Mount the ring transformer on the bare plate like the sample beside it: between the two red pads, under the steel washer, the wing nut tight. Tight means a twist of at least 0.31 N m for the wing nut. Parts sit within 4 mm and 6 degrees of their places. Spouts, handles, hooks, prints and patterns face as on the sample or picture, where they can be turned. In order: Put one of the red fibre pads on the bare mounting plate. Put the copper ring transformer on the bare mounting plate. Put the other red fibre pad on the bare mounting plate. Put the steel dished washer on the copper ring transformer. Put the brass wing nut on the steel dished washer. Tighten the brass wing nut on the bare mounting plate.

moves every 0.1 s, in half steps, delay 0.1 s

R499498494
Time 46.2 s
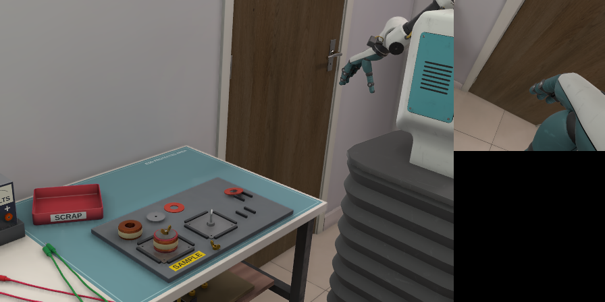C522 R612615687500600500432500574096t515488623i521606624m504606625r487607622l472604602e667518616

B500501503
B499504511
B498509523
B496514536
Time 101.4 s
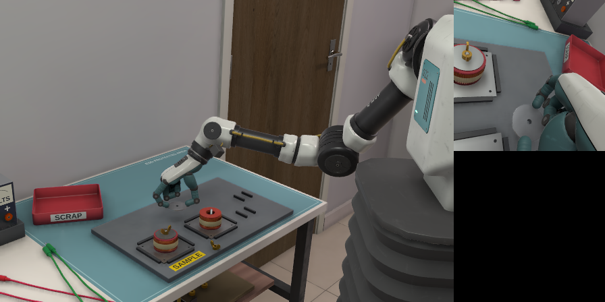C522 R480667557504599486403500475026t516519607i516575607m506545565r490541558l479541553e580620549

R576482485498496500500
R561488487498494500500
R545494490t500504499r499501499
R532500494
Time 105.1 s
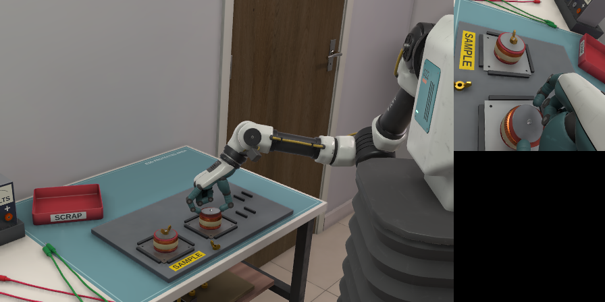C522 R497669555504599485404500471031t516515608i516579609m506545565r490542557l478542552e596621555

R500496498t500495505m500499505r500498503l500500503
R500492498t499494506i500503505m500499507r500497504l501498504
R500488498t499497503i499502503r500498503l500499503
R500484498502502500500t500499503i500504507m500500504r500500502
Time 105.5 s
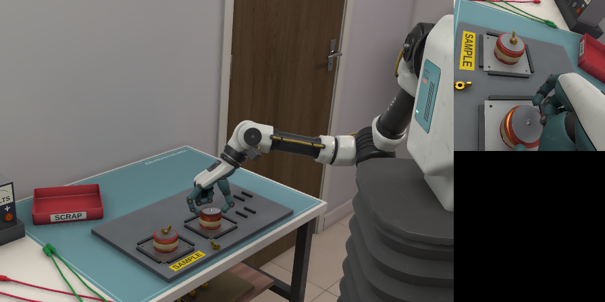C522 R497668555504599485404500471039t515509614i515583614m506543572r490539562l478540556e596620555

R500484498504508501500t501494508i500510511r500500502l500500502
R501484496508514501500t501491509r500500502
R503482494510522502500i500506505m500500501r500500502
R501476494512528502500t502496502l501500501
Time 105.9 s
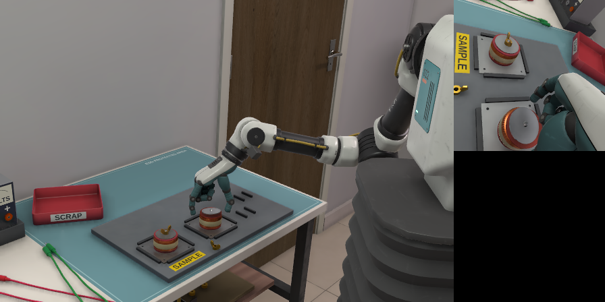C522 R498665555502599489402500480053t516501623i515594625m506543574r490539564l478540558e598622553

R501474496514530503500t502498501r500501502l501499502
R501476496514530503500t500499501l500500501
R501482496512524500500t498500500l500500501
R501486496508518499500
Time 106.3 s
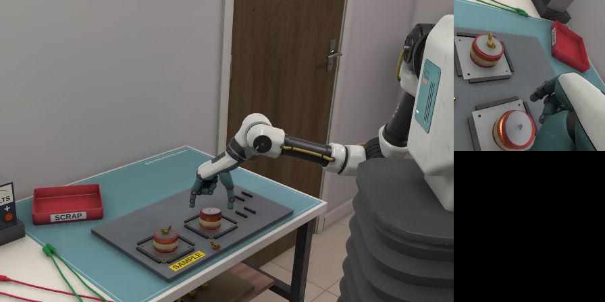C522 R498661555499600497400499499055t517499625i515595626m506543574r490540566l479539559e600625548

R500490498506510499500
hold
hold
hold
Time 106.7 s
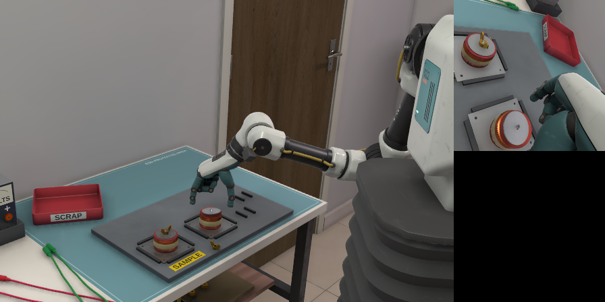C522 R498660555500600500400500505055t516499624i515595626m506543574r490540566l479539560e600627544

R509500508
R518504522
R532510536
R537516541498500500500
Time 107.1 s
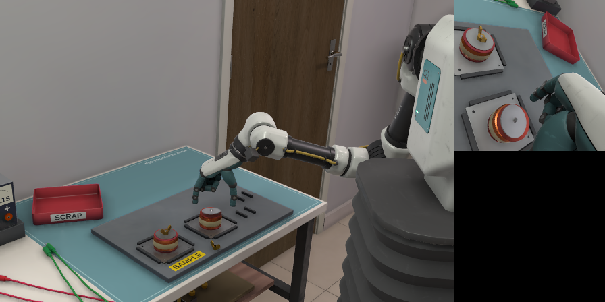C522 R501661559500600500400500504055t516499624i515595626m506543574r490540566l479539560e604624549

R530520534
R519522520
R509518504
R503512496
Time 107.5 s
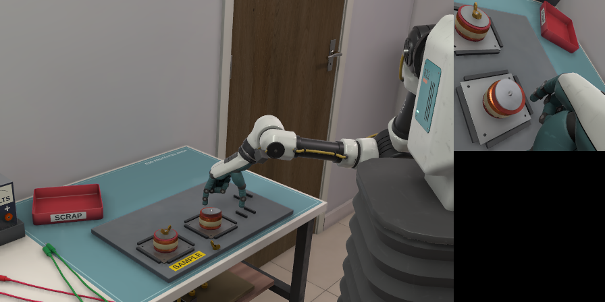C522 R506666564500600499400500504055t516499624i515595626m506543574r490540566l479539560e609621555

R501504492
R502500490
R502498490
R501498492
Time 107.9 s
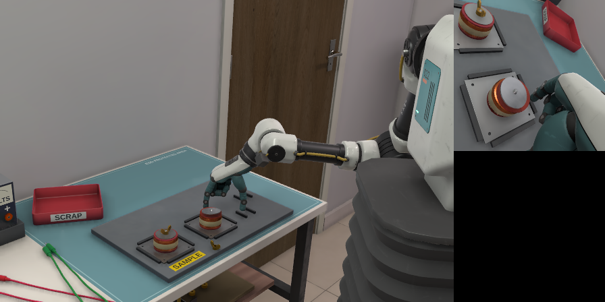C522 R506667563500600499400500504055t516499624i515595626m506543574r490540566l479539560e610622554

hold
hold
R500494502
R497488506
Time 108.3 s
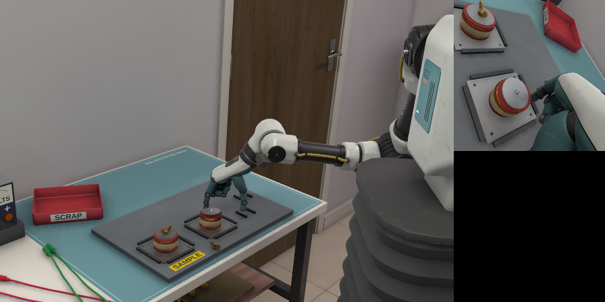C522 R506667562500600500400500504055t516499624i515595626m506543574r490540566l479539560e610622554

R497470506
R498456502
R500466498
R501484496
